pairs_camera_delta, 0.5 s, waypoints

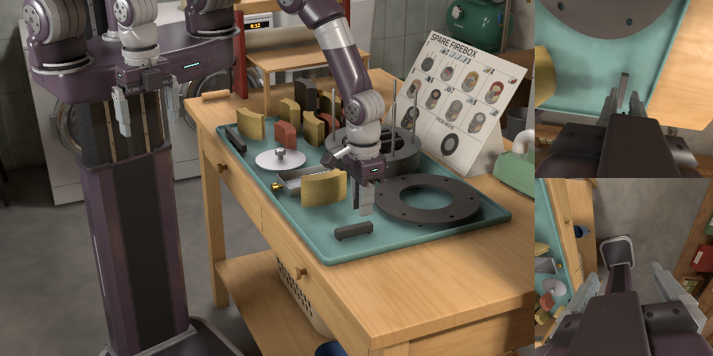R -230 -108 1336, 4 89 45, -81 29 -50, 94. L 202 60 1456, 4 89 45, 35 41 -84, 24. Base. Camera 792, -4 -89 -45

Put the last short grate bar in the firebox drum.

R: position x=+0 y=+0 z=+0 rotation rx=-0.1 ry=+0.0 rz=+0.0 | L: position x=+13 y=+24 z=+19 | base forward=+0 left=+0 turn_left=+0.0
